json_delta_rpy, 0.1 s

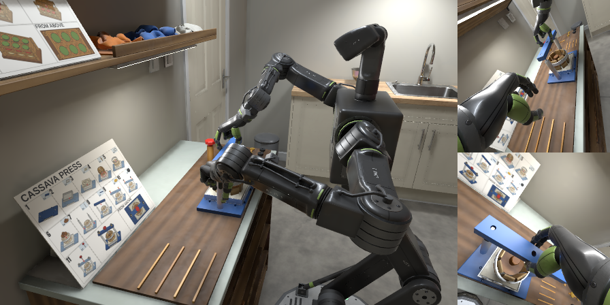R 464 -4 218, 0 0 -100, 100 -2 0, 34, tips 15 22 124, 24 71 125, 6 71 125, -10 43 56, -22 42 51. L 391 333 238, 15 -21 -97, -56 79 -26, 35, tips 15 -22 124, 24 -72 125, 6 -72 125, -10 -40 66, -21 -39 60. Base. Camera 164 1076 699, 24 -88 -40, -96 -27 0

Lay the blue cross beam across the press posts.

{"right": {"position": {"x": 0.2, "y": -0.2, "z": -6.0}, "grip": 0.20}}
